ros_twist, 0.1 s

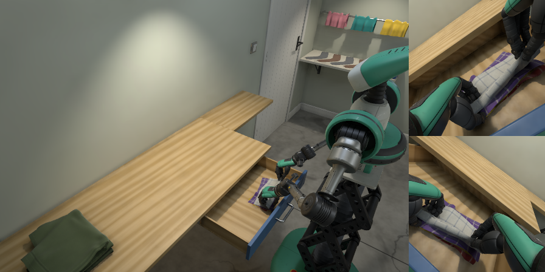R 305 29 817, -3 14 -99, 99 17 -1, 0, tips 15 41 126, 21 53 126, 4 49 126, -12 47 122, -28 49 109. L 292 175 765, -5 -12 -99, -100 5 5, 35, tips 15 -22 124, 21 -71 125, 4 -72 126, -13 -72 122, -28 -74 109. Base. Camera -80 1282 1924, 49 -67 -56, -80 -60 1

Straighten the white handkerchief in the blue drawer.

right_twist: {linear: {x: 0.000, y: 0.000, z: 0.000}, angular: {x: 0.00, y: 0.00, z: 0.00}}
right_gripper: {position: 0.000}
right_thumb: {thumb_x: 0.000, thumb_y: 0.000, thumb_z: 0.000}
right_index: {index_x: 0.000, index_y: 0.000, index_z: 0.000}
right_middle: {middle_x: 0.000, middle_y: 0.000, middle_z: 0.000}
right_ring: {ring_x: 0.000, ring_y: 0.000, ring_z: 0.000}
right_little: {little_x: 0.000, little_y: 0.000, little_z: 0.000}
left_twist: {linear: {x: 0.000, y: 0.000, z: 0.000}, angular: {x: 0.00, y: 0.00, z: 0.00}}
left_gripper: {position: 0.027}
left_thumb: {thumb_x: -0.002, thumb_y: -0.059, thumb_z: 0.000}
left_index: {index_x: 0.000, index_y: 0.051, index_z: 0.000}
left_middle: {middle_x: 0.000, middle_y: 0.058, middle_z: -0.001}
left_ring: {ring_x: 0.000, ring_y: 0.054, ring_z: -0.001}
left_little: {little_x: -0.003, little_y: 0.048, little_z: -0.002}
cmd_vel: {linear: {x: 0.000, y: 0.000}, angular: {z: 0.00}}
